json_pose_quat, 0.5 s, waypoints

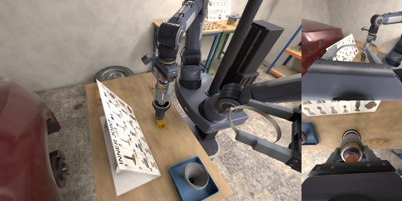R 369 92 260, -1 0 -100, 16 -99 0, 76. L 328 435 438, 59 -79 -18, -80 -60 0, 92. Base. Camera 574 539 656, -22 -67 -71, -96 28 4
{"right": {"position": [0.369, 0.092, 0.260], "rotation": [0.000, -0.997, -0.078, 0.003], "gripper": 0.076}, "left": {"position": [0.328, 0.435, 0.438], "rotation": [0.288, 0.685, -0.343, 0.574], "gripper": 0.092}, "base": [0.000, 0.000, 0.000]}

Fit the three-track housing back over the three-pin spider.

{"right": {"position": [0.369, 0.092, 0.251], "gripper": 0.065}, "left": {"gripper": 0.080}}
